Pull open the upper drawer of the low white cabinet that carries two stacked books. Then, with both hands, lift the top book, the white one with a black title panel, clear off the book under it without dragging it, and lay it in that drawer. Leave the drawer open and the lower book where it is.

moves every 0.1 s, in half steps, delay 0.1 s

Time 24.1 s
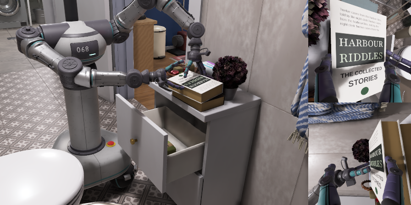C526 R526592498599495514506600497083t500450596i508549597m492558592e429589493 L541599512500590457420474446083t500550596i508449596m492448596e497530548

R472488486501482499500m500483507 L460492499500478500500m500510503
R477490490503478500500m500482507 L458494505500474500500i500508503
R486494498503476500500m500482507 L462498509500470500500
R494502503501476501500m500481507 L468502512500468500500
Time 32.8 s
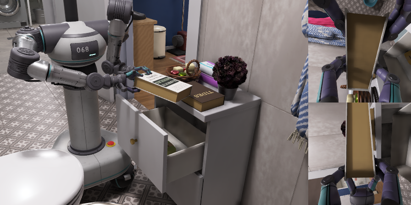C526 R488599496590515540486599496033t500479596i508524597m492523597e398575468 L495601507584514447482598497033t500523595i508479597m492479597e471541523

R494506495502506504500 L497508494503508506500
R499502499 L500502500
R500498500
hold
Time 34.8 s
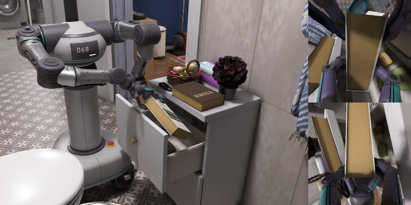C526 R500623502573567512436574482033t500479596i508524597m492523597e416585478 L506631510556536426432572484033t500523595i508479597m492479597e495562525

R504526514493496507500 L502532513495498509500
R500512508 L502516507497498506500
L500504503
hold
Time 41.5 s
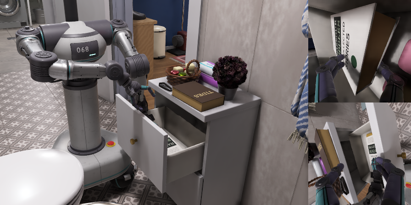C526 R495616491566574513429567478056t500466596i508534596m492534596e413578475 L504672520547565440461576552059t500538596i508468597m492468597e485593524

L501508499504500504500t500499500i500498500m500498500
L503506497504500504500t500502500i500495500m500495500
L503506497504498504500t500498500i500498500m500498500
L504506498504498504500t500503500i500495500m500495500
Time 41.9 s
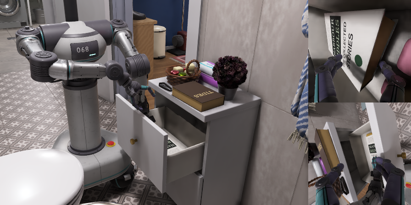C526 R495616491566574513429567478056t500466596i508534596m492534596e413578475 L505675520545569443459573555067t500542596i508463597m492463597e486593525

L503506497503500503500t500501500i500498500m500498500
L503506497503500503500t500503501i500496500m500496500
L503506497503500503500t500500501i500498500m500498500
L503506497503500503500t500503501i500495500m500495500
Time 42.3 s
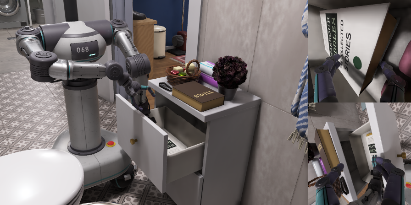C526 R495616491566574513429567478056t500466596i508534596m492534596e413578475 L506676519544571445457570556073t500544596i508460597m492460597e486593525

L503506497t500506500i500493500m500493500
L503506497503500503500i500492500m500492500
L503504497
L503502497
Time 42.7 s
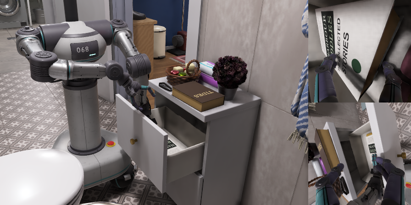C526 R495616491566574513429567478056t500466596i508534596m492534596e413578475 L506678518542573446455568558083t500549596i508451597m492451597e487593525

hold
hold
R494492495t500499500i500501500m500501500 L497496506
R487484491t500495500i500504500m500504500 L495488512
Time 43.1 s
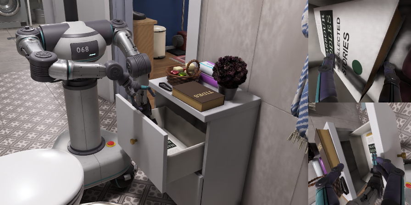C526 R495616491566574513429567478056t500466596i508534596m492534596e412578474 L506678518542573447455568558083t500550596i508450597m492450597e487593525

R484480488t500492500i500508500m500508500 L492474512
R482480487t500489500i500510500m500510500 L492462509
R481480485t500488500i500511500m500512500 L493444505
R482480487i500509500 L496426499
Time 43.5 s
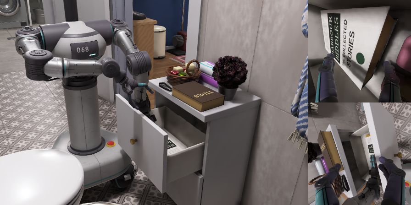C526 R492612489566574513429567477070t500459596i508540597m492540597e409576472 L505673520542573446455568558083t500550596i508450597m492450597e487589524

R482478487 L497414494
R482478487 L501410490
R484482488 L506410481
R487486491 L510412471e480404498
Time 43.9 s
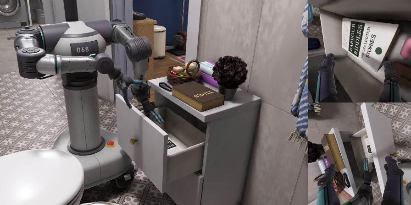C526 R488607485566574513429567478083t500450596i508550596m492549596e404573470 L505652519542573446455568558083t500550596i508450597m492450597e486567520

R491492495 L514414467
R497496497 L515414465
L515414465
L515416465
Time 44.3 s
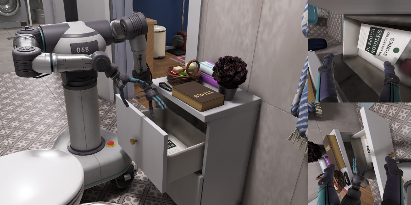C526 R487606484566574513429567478083t500450596i508550597m492549596e403572469 L508633512542573446455568558083t500550596i508450597m492450597e481546523

L514420467
L511428470
L510444477
L508462483
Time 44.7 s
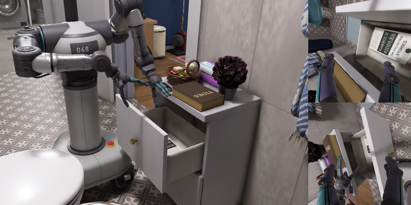C526 R487606484566574513429567478083t500450596i508550597m492549596e403572470 L510617505542573446455568558083t500550596i508450597m492450597e476532531

L504480490
hold
hold
hold
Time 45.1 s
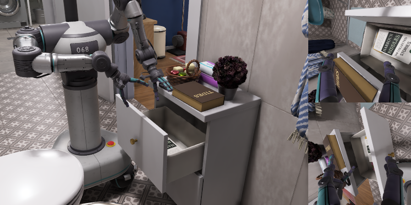C526 R487606484566574513429567478083t500450596i508550597m492549596e403572470 L511613503542573446455568558083t500550596i508450597m492450597e476530533

hold
hold
hold
hold
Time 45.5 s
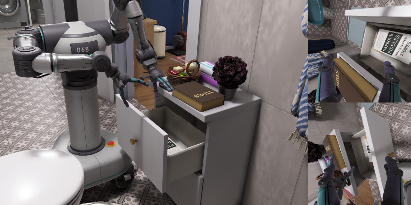C526 R487606484566574513429567478083t500450596i508550597m492549596e403572470 L511614503542573446455568558083t500550596i508450597m492450597e476530532

hold
hold
hold
hold
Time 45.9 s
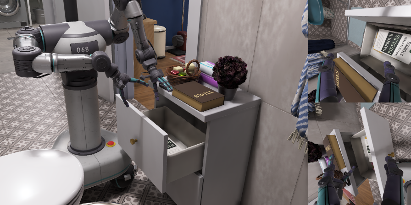C526 R487606484566574513429567478083t500450596i508550597m492549596e403572470 L511614503542573446455568558083t500550596i508450597m492450597e476530532

done
